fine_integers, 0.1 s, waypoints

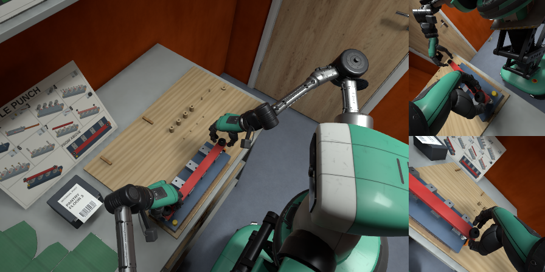R 423 -141 966, 0 -1 -100, 99 13 0, 36, tips 14 22 124, 24 72 125, 6 72 125, -10 40 63, -21 39 56. L 427 166 966, 0 0 -100, 38 93 0, 34, tips 15 -22 125, 24 -71 125, 6 -71 125, -10 -41 62, -22 -39 56. Base. Camera 228 393 1813, 25 -50 -83, -83 -55 8
42259,-14068,96649,20682,23564,-40,3560,1449,2152,12445,2382,7178,12513,601,7247,12533,-974,3998,6280,-2146,3909,5586,42692,16644,96635,6017,30828,-6,3398,1534,-2196,12467,2365,-7115,12526,596,-7074,12486,-968,-4056,6229,-2157,-3902,5582,0,0,0

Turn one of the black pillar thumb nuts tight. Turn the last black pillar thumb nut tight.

42339,-14159,96667,9991,29728,104,3437,1547,2264,12445,2383,7084,12512,602,7238,12538,-974,4050,6514,-2070,3829,5782,42669,16626,96714,-6259,30744,-126,3393,1546,-2169,12469,2363,-7123,12523,594,-7084,12482,-975,-4053,6524,-2096,-3926,5846,58,64,10
